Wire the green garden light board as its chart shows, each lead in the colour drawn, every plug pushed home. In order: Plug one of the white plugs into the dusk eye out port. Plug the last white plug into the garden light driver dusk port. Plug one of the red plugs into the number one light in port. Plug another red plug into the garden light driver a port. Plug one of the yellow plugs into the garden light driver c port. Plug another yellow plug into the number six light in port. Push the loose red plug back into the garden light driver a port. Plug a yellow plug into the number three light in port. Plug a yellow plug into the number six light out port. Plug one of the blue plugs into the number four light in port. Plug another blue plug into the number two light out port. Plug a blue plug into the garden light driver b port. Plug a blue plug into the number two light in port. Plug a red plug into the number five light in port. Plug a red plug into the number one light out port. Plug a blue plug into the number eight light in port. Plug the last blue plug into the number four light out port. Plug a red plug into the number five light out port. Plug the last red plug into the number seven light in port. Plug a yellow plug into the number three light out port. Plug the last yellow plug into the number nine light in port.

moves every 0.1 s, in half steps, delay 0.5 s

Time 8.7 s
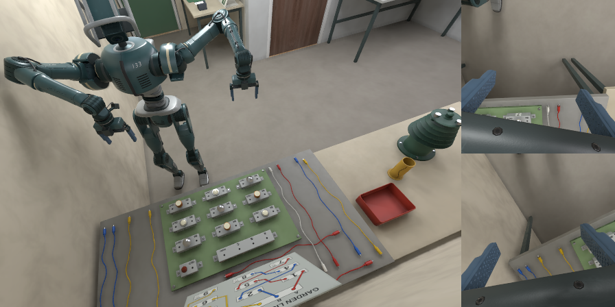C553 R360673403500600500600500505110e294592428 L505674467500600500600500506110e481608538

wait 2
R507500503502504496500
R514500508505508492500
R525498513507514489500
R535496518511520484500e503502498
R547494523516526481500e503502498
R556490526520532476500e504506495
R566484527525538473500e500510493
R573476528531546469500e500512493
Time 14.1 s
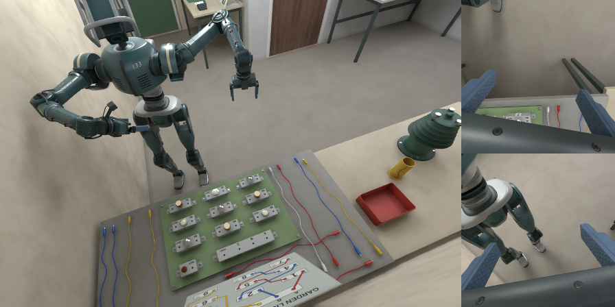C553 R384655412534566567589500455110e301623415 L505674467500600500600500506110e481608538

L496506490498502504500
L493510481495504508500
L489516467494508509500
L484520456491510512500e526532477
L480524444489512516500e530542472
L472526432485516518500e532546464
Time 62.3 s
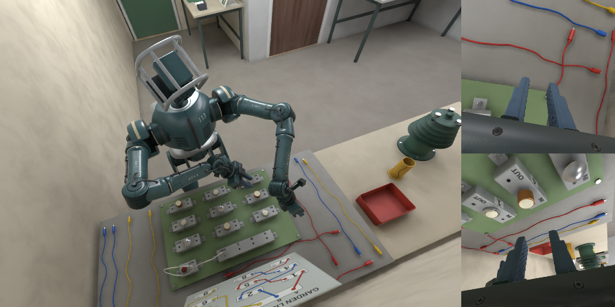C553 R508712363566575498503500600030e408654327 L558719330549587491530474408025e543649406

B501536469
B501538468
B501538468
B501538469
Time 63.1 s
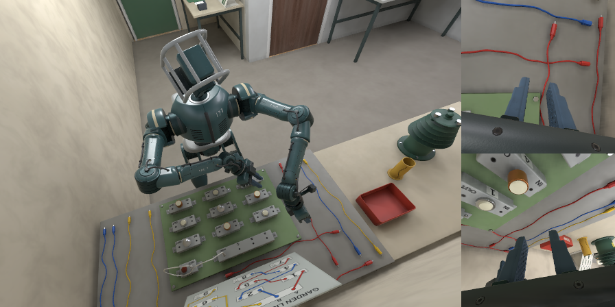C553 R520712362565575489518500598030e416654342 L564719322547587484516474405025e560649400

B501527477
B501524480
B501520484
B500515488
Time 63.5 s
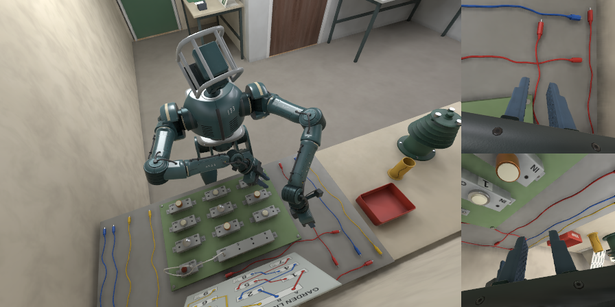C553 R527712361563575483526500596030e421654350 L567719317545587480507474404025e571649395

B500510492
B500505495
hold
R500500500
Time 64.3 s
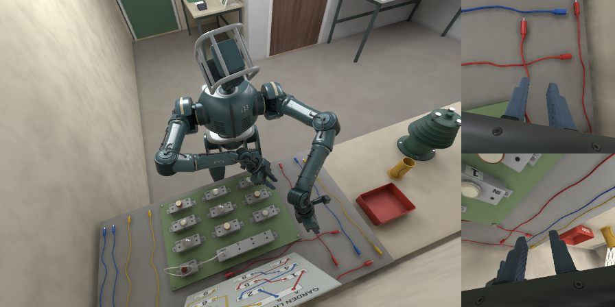C553 R534712359561576477536500593030e428654358 L570719312543587476498474403025e581649388

L604532513517502463500e515546498
L612536513522504456500e504550491
L603546514525504456500e498560489
L586556513522502463500e492566486
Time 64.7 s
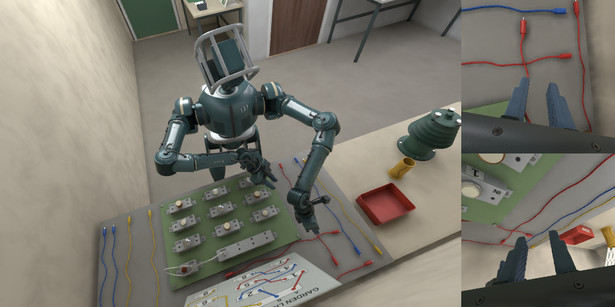C553 R534712359561575477536500593030e428654358 L570719311543587476498474403025e581649388

L553568510513500475500e490570487
Re500500500 L521566504506500487500e488560491
L503544501
hold
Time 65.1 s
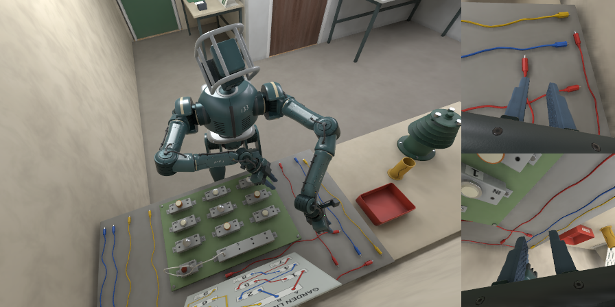C553 R534712359561576477536500593030e428654358 L589725314562577484491487401025e583656388

L499502498
hold
L499502498500500500508
L494508499
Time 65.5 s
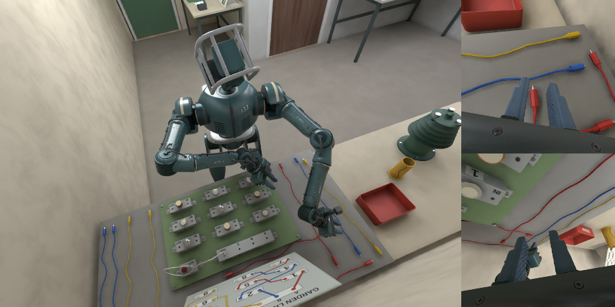C553 R534712359561576477536500593030e428654358 L601738316575566492490500401025e581670386

L492516498
L493524497
L497528499
L500526500
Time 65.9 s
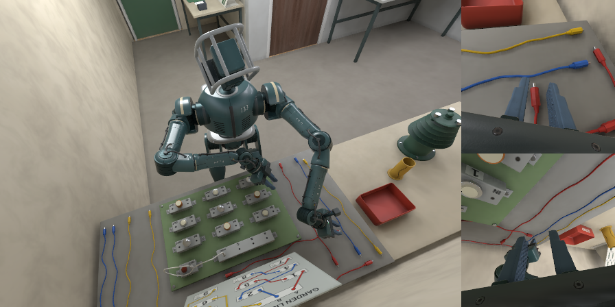C553 R534712359561575477536500593030e428654358 L601740316575565492490500401025e580672385

L500520500
hold
hold
hold
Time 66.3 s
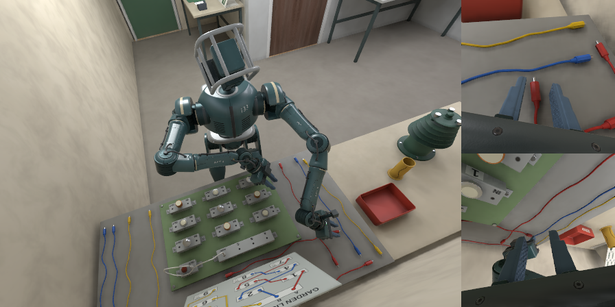C553 R534712359561575477536500593030e428654358 L600743316575565492490500401033e579674384

L500502500
hold
L500504500
L500506500
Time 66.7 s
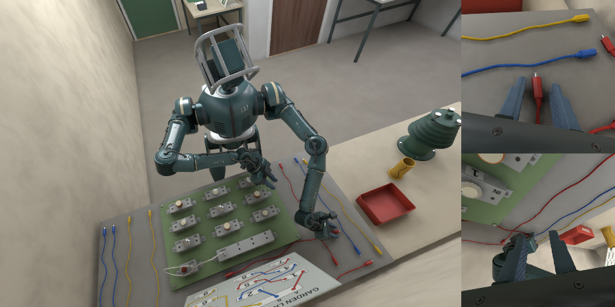C553 R534712359561575477536500593030e428654358 L600748316575565492490500401033e577677384

hold
hold
L500506500501498502467
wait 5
L501484502
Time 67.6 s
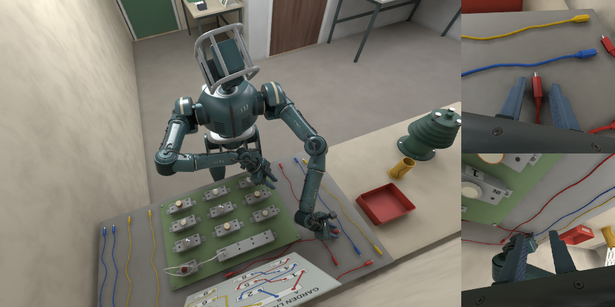C553 R534712359561575477536500593030e428654358 L600748316575565492490500400032e577677384

L501446502
L504402500496500500500
L504382500487498501500e535422518
L510376501475494501500
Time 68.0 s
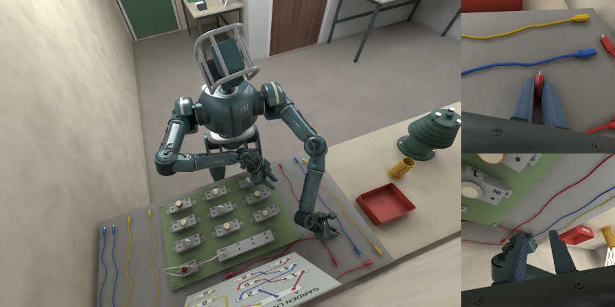C553 R534712359561575477536500593030e428654358 L599748315575565493491500400012e577677384

L517374501463490501500
L524376501454488505500
L530382503447488509500
L533386503442488512500e555454562
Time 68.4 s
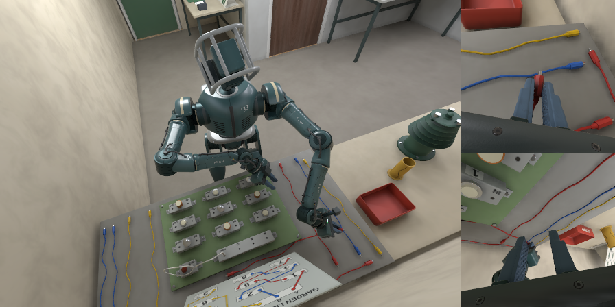C553 R534712359561575477536500593030e428654358 L600734316575566491490498400012e581671385

L535390504440486513500
L535388504439488516500
L534392502440488521500
L534392502439490523500
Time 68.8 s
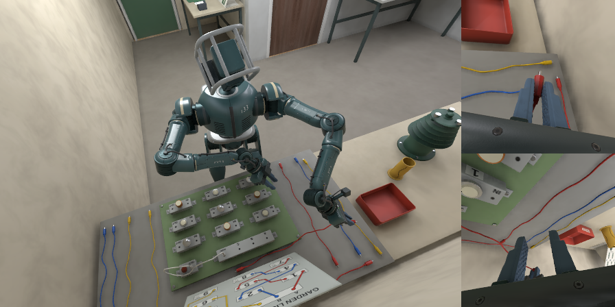C553 R534712359561575477536500593030e428654358 L604708316574563478498470405012e591656393

L533390503440492525500e534492559
L531388504442494528500e527490556
L528386504443494530500
L514388496447496533500
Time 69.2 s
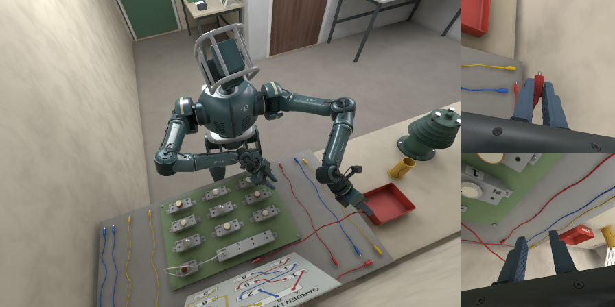C553 R534712359561575477536500593030e428654358 L611685317570557458511433427012e602648407

L492386486452498532500
L457404472457498529500
L421434459461500529500e477478467
L402462452471500522500e469476458
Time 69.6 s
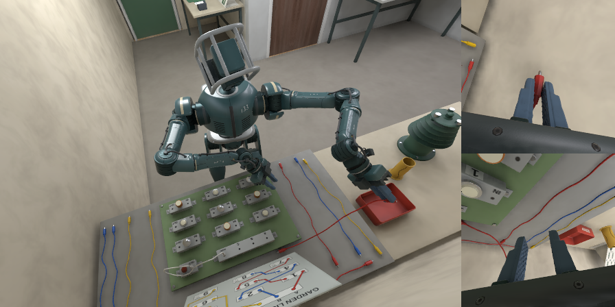C553 R534712359561576477536500593030e428654358 L618662318563548439530413462012e609647420

L403476457482500513500e463478452
L415488465491500505500e463484452
L432494474e467484462
L453488482
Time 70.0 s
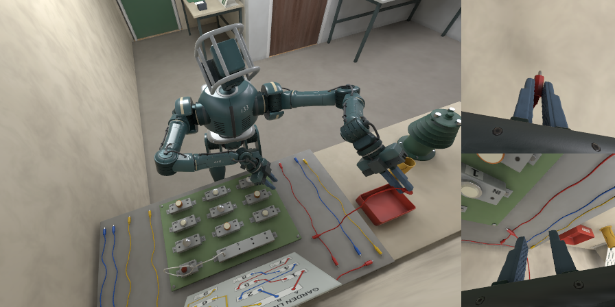C553 R534712359561576477536500593030e428654358 L616642315555540427548413489012e610645422

L479476492
L494468513
L495466541
L492472559
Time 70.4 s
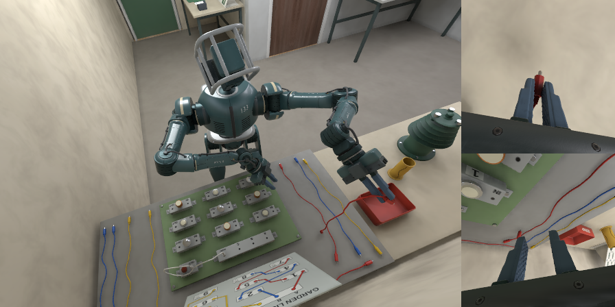C553 R534712359561576477536500593030e428654358 L594636305551534421558418502012e602640413

L489486566
L490498565
L492500566e522500540
L490500567501500502500e520498540
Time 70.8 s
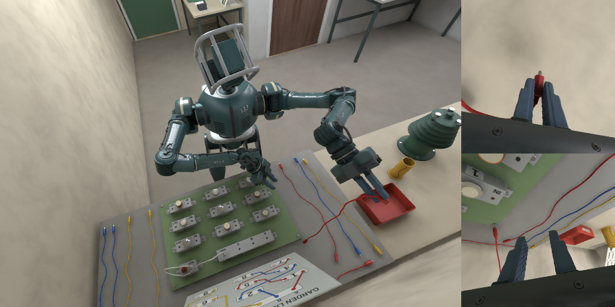C553 R534712359561576477536500593030e428654358 L590631306551534421558418502012e599637410

L489500566e520502537
L489500566e518504533
L490502565e517504534
R511510503500500500506 L490502565
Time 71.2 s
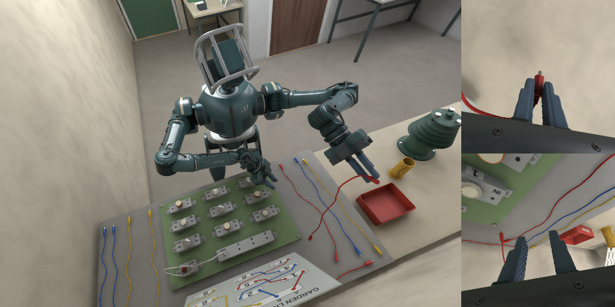C553 R534712359561576477536500593030e428654358 L587628319551534421558418502012e603637417

R529524505 L490502565
R546538509 L489500566
R554544511500498500500 L490500565
R553542510 L491508550
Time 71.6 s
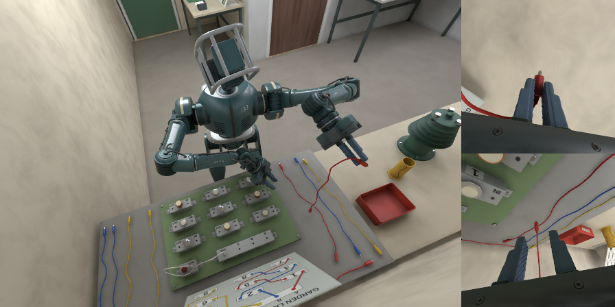C553 R534712359561575477536500593030e428654358 L585628331551534421558419502012e608637425

R547536508 L496522524
R535526507 L499532506
R517514504 L500536500500500500500
L500528500
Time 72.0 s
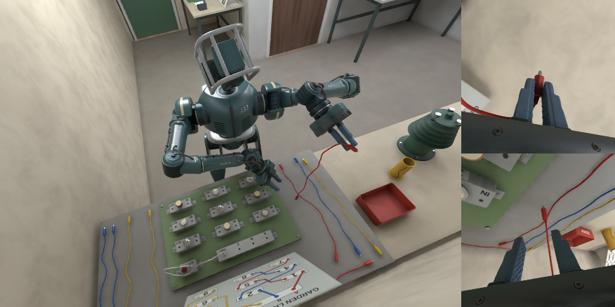C553 R541718360561576477535500594036e434658358 L583628347551534421558419502012e611639431

hold
hold
hold
hold
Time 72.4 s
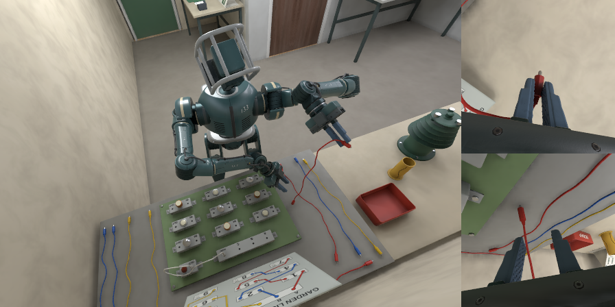C553 R549724362561576477535500594036e444664359 L582632352551534421558419502012e613641434

hold
R497498499 L497500499
hold
hold
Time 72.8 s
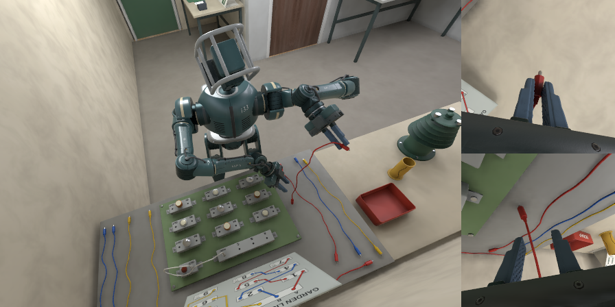C553 R550725362562575477535500594036e444664359 L582636352551534421558419502012e613643435

hold
R502504499
R508528490494510499500e518518503
R513554483486522497500e531540504
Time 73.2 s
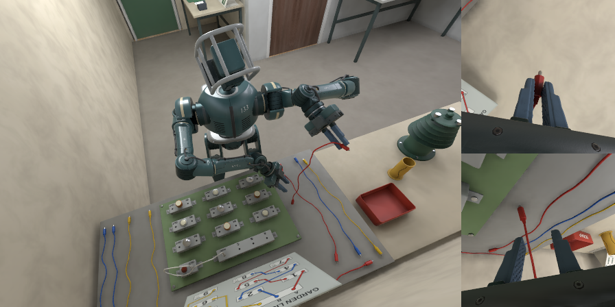C553 R549725362562575477535500594036e444664359 L582636352551534421558419502012e613643435

R516570476480530494500e541562510 Le499496503
R518568472476534491500 L500498500
R522558470480530491500
R523548472484522493500
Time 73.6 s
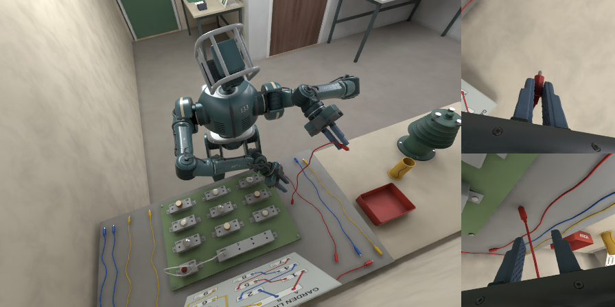C553 R549725362562575477535500594036e444664359 L582636352551534421558419502012e613643435

R523532472491512496500
R520520478
R513508487
hold
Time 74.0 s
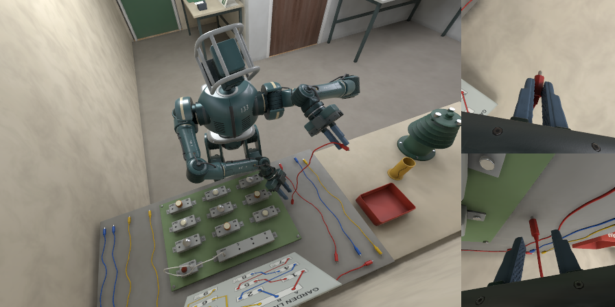C553 R553739357557568454554511583036e452675361 L582635352551534421558419502012e613642435

hold
hold
R499498498506502506500
R501498497509502511464
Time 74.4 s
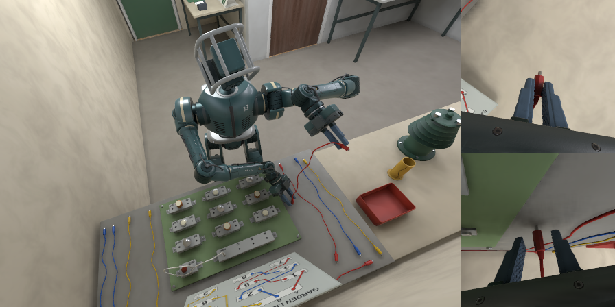C553 R557745351555564446561514578036e458684364 L582635352551534421558419502012e613642435

R502498499508500509500
hold
hold
hold
hold
